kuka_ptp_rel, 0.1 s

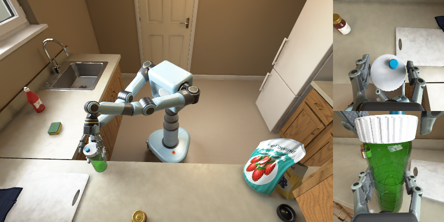R joints 80 -19 21 -111 47 104, 771 175 106, 44 89 -13, 89 -45 1, 68. L joints 98 -15 26 -36 -90 49, 780 178 201, 51 47 -72, 68 -73 1, 82. Torso joints 318. Camera 824 789 973, -49 -51 -71, -73 69 1

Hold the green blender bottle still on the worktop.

R: PTP_REL {A1 0.11, A2 0.02, A3 -0.23, A4 0.16, A5 -0.03, A6 -0.16}
R: GRIP(54.6)
L: PTP_REL {A1 0.08, A2 0.00, A3 -0.19, A4 0.01, A5 0.08, A6 0.07}
L: GRIP(104.0)
